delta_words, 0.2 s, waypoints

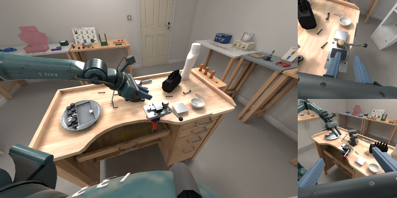R 403 130 193, -82 27 50, 45 -24 86, 110. L -7 287 356, 73 63 27, 35 -1 -94, 30. Base. Head 14 41. Camera 777, 0 66 75, 100 0 0

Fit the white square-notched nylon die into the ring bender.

done
